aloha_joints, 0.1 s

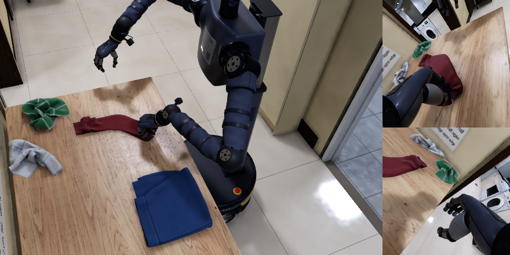R joints 62 70 -78 118 51 -52 43, 504 -276 893, 0 0 -100, 97 25 0, 44, tips 15 17 124, 21 76 126, 4 76 125, -12 77 122, -27 79 109. L joints 37 55 -71 127 31 -51 32, 400 111 817, 5 -4 -100, -72 69 -6, 0, tips 15 -36 125, 22 -52 126, 2 -48 125, -12 -47 122, -27 -49 109. Torso joints 696. Base. Camera 628 1166 2046, -25 -62 -74, -95 31 6
[0.646, 0.956, -1.242, 2.221, 0.538, -0.885, 0.563, 0.00, 0.015, -0.036, 0.125, 0.022, -0.052, 0.126, 0.002, -0.048, 0.125, -0.012, -0.047, 0.122, -0.027, -0.049, 0.109, 1.077, 1.227, -1.355, 2.053, 0.886, -0.910, 0.745, 0.46, 0.015, 0.017, 0.124, 0.021, 0.076, 0.126, 0.004, 0.076, 0.125, -0.012, 0.077, 0.122, -0.027, 0.079, 0.109, 0.696, 0.000, 0.000, 0.000]

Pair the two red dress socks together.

[0.692, 0.924, -1.249, 2.215, 0.603, -0.974, 0.555, 0.00, 0.019, -0.074, 0.107, 0.019, -0.032, 0.117, 0.005, -0.039, 0.120, -0.012, -0.047, 0.122, -0.027, -0.049, 0.109, 1.082, 1.226, -1.358, 2.041, 0.921, -0.886, 0.683, 0.46, 0.015, 0.018, 0.124, 0.021, 0.077, 0.125, 0.004, 0.076, 0.125, -0.012, 0.076, 0.122, -0.027, 0.078, 0.109, 0.696, 0.000, 0.000, 0.000]
